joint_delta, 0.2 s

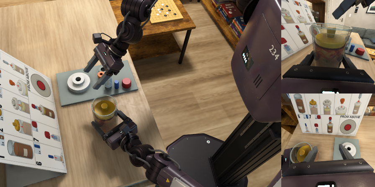R joints 74 60 -85 113 -42 -29 -75, 574 -160 177, 63 26 -73, 37 -93 0, 72. L joints 33 32 -76 85 6 8 -137, 538 -63 59, 54 -82 -20, -83 -55 0, 85. Torso joints 801. Base. Camera 513 390 884, -12 -55 -83, -99 12 6

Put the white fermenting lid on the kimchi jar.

R471522479462573492465500 L502500500502496497502491 B500500500
